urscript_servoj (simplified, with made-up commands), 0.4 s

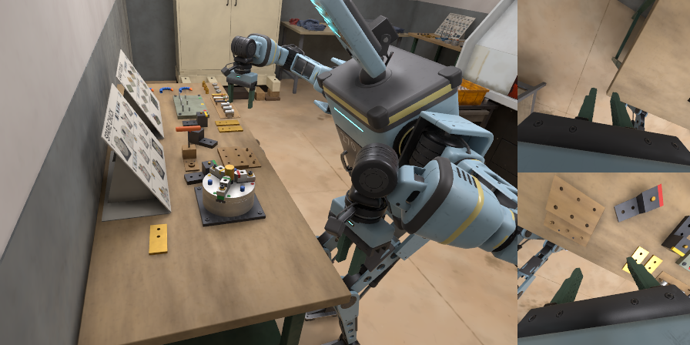R joints 133 84 -87 120 100 -104 -6, 387 -423 183, 1 0 -100, 68 -73 1, 80. L joints 127 84 -81 120 -80 105 -131, 382 427 182, 0 0 -100, 22 -98 -1, 26. Torso joints 382. Base. Camera 714 813 661, -28 -80 -53, -96 28 8
right: servoj([2.3277, 1.4602, -1.5222, 2.0914, 1.7428, -1.8104, -0.0986])
right: rq_move(69)
left: servoj([2.2196, 1.4744, -1.4085, 2.0938, -1.4034, 1.8335, -2.2827])
left: rq_move(195)
set_torso([0.382])
set_base([0.000, 0.000, 0.0000])

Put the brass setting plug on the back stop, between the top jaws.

right: servoj([2.3233, 1.4787, -1.5177, 2.0834, 1.7336, -1.8188, -0.1257])
